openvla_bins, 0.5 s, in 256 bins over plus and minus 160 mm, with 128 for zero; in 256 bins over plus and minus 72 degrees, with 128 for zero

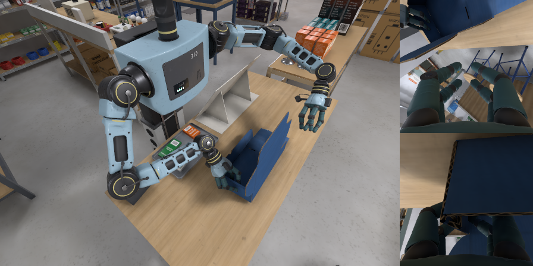R 138 215 758, 56 80 22, 66 -59 47, 2, tips 18 -12 127, 19 6 125, -19 8 128, -19 -11 129. L 439 -23 759, -26 96 9, 80 16 58, 16, tips 19 16 131, 19 -16 131, -19 -16 131, -19 16 131. Base. Camera 1566, -6 -67 -74

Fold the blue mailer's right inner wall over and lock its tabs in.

128 128 128 128 128 128 0 129 127 129 128 128 129 128 128 127 128 128 127 142 141 146 144 112 126 35 128 128 128 128 128 128 128 128 128 128 128 128 128 128 128
